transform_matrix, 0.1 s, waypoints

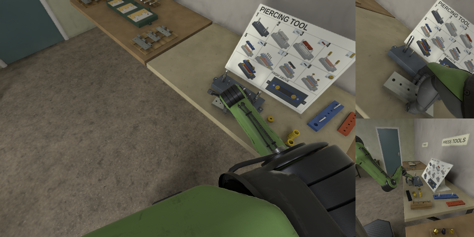R 439 -413 18, 0 -1 -100, 52 -86 1, 47, tips 15 11 125, 23 74 126, 6 73 125, -10 40 66. Base. Camera 113 -25 658, 48 -19 -86, -37 -93 0
matrix: 0.856 0.517 0.004 0.439 0.517 -0.856 -0.009 -0.413 -0.001 0.010 -1.000 0.018; gripper: 0.047; thumb: 0.015 0.011 0.125; index: 0.023 0.074 0.126; middle: 0.006 0.073 0.125; ring: -0.010 0.040 0.066
base: 0.000 0.000 0.000

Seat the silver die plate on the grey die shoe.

matrix: 0.859 0.513 -0.001 0.440 0.513 -0.859 -0.001 -0.411 -0.002 0.000 -1.000 0.015; gripper: 0.039; thumb: 0.016 0.021 0.124; index: 0.023 0.068 0.125; middle: 0.006 0.068 0.124; ring: -0.010 0.040 0.065
base: 0.000 0.000 0.001
